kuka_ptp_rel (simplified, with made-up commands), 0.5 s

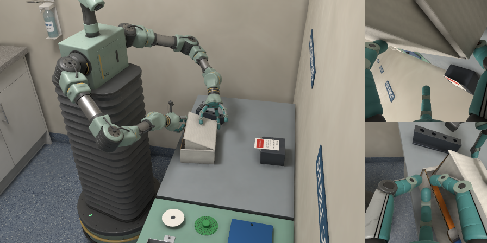R joints 60 25 -99 106 -142 24 -69, 415 117 89, 14 84 -53, 94 -27 -18, 16, tips 0 -16 147, 13 8 147, -14 8 147. L joints 61 50 -85 89 -76 31 105, 576 159 106, 37 -71 -60, -1 64 -77, 128, tips 0 72 146, 59 -41 146, -62 -36 147. Torso joints 438. Base. Camera 1185 -1226 1191, -41 71 -58, 88 47 -4

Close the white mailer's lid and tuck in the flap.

R: PTP_REL {A1 0.76, A2 3.39, A3 2.32, A4 7.40, A5 -2.80, A6 5.26, A7 1.32}
R: GRIP(23.3)
L: PTP_REL {A1 0.08, A2 1.03, A3 -2.44, A4 3.33, A5 -5.82, A6 -6.43, A7 5.19}
L: GRIP(128.9)
L: SET_thumb({thumb_x 0.0, thumb_y -0.1, thumb_z 1.0})
L: SET_index({index_x 3.9, index_y 5.5, index_z -0.5})
